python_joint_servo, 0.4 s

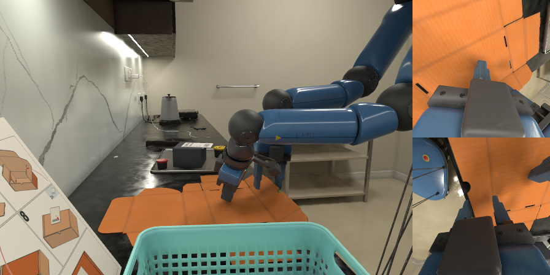R joints -43 34 53 -2 -83 -72, 499 167 895, 8 3 -100, 90 42 8, 50. L joints 16 18 71 28 -80 -23, 593 252 885, 28 -40 -87, -15 -91 38, 0. Torso joints 787. Base. Camera 428 923 1167, 31 -93 -18, -95 -31 -1
right.servo_j([-0.753, 0.592, 0.930, -0.031, -1.442, -1.254])
right.gripper.move(0.050)
left.servo_j([0.273, 0.319, 1.247, 0.490, -1.404, -0.410])
left.gripper.move(0.000)
torso.move(0.787)
base.move(0.000, 0.000, 0.000)

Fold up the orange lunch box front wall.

right.servo_j([-0.789, 0.362, 1.259, -0.138, -1.244, -1.209])
left.servo_j([0.282, 0.409, 1.074, 0.499, -1.324, -0.439])
base.move(-0.001, 0.000, 0.000)
